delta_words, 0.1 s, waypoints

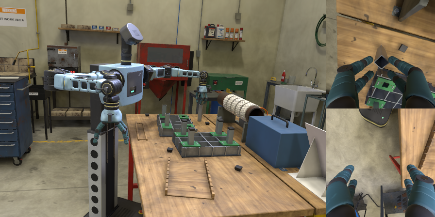R -194 405 998, 0 100 0, 100 0 5, 112, tips 19 -64 131, 19 64 131, -19 64 131, -19 -64 131. L 334 454 2022, 0 100 0, 42 0 -91, 31, tips 19 24 131, 19 -24 131, -19 -24 131, -19 24 131. Base. Camera 619, 1 25 97, 100 -6 0

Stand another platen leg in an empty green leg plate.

R near 1 tipaway 0t500500500i500501500m500500500r500499501 L down 30 close 1t500500500i500501500m500501500r500499500 B500500500
